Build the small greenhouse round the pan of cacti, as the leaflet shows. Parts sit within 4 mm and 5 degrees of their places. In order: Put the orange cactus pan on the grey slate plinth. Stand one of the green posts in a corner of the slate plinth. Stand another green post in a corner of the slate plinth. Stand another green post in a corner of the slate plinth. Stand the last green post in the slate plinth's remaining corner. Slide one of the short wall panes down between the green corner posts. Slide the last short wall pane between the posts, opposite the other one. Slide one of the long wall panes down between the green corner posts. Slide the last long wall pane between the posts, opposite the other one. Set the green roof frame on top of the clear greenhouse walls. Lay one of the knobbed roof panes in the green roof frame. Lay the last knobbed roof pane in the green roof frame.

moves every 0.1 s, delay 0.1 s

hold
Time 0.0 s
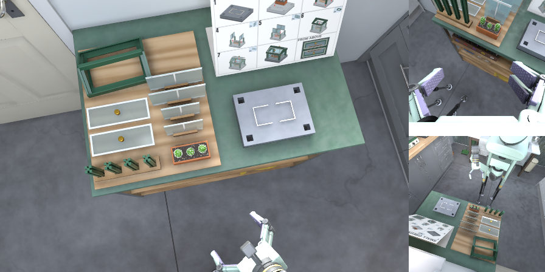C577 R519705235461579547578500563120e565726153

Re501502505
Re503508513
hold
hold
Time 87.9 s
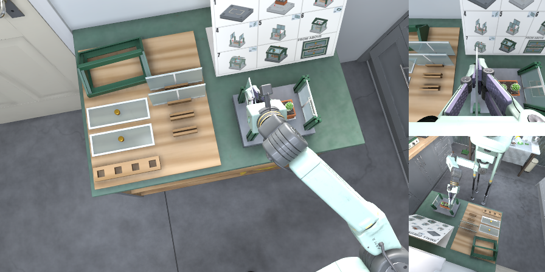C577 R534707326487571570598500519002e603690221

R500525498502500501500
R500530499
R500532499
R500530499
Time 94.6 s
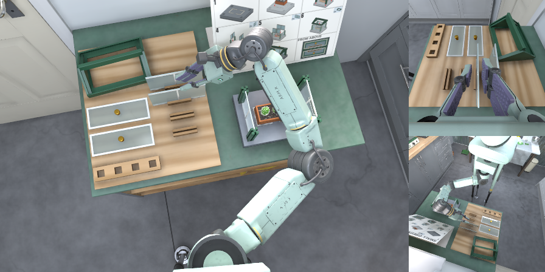C577 R487720342425565486482500598020e574722281

R499500500500500500504
R496503499
R493507498
R487514497
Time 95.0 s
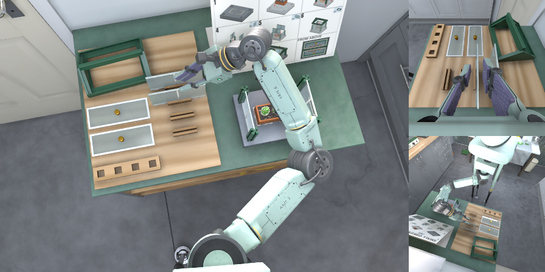C577 R487720342425565486482500598024e574722282

R482521496
R484525496
R491526497
R495521499
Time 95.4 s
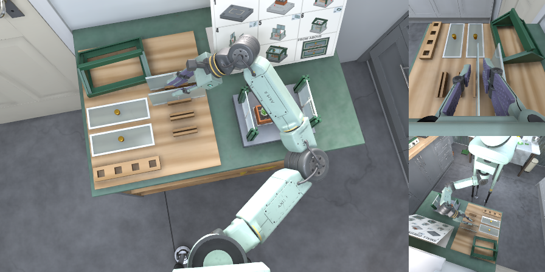C577 R480728340425565486482500598024e573727282

R499513500
R500506500
R500502500500500499500
R500500500
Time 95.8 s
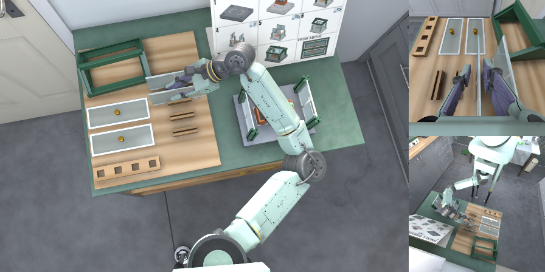C577 R479735340425565486482500598024e573731281

hold
hold
R500500500500500500476
hold
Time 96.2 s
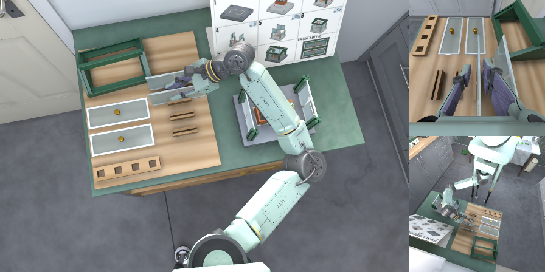C577 R479735340426566486482500598024e573731281

hold
hold
hold
hold
